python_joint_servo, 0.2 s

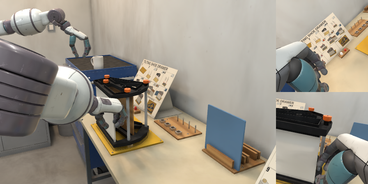R joints 99 62 -109 131 12 -50 113, 599 -126 140, 17 41 -89, 98 -7 16, 20, tips 22 37 153, 33 78 155, 9 78 154. L joints 45 83 -17 114 81 -65 12, 620 476 337, 0 0 -100, -97 26 0, 20, tips 21 -38 153, 34 -78 155, 9 -78 154. Torso joints 508. Base. Camera 330 -981 547, 40 87 -30, 91 -42 -1
right.servo_j([1.724, 1.079, -1.911, 2.284, 0.213, -0.868, 1.973])
right.gripper.move(0.020)
right.move_thumb(0.022, 0.037, 0.153)
right.move_index(0.033, 0.078, 0.155)
right.move_middle(0.009, 0.078, 0.154)
left.servo_j([0.790, 1.451, -0.290, 1.987, 1.409, -1.135, 0.215])
left.gripper.move(0.020)
left.move_thumb(0.021, -0.038, 0.153)
left.move_index(0.034, -0.078, 0.155)
left.move_middle(0.009, -0.078, 0.154)
torso.move(0.508)
base.move(0.000, 0.000, 0.000)

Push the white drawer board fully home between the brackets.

right.servo_j([1.724, 1.117, -1.911, 2.282, 0.216, -0.829, 1.951])
left.servo_j([0.789, 1.453, -0.289, 1.989, 1.410, -1.134, 0.217])
left.move_thumb(0.021, -0.038, 0.154)
left.move_middle(0.009, -0.079, 0.154)
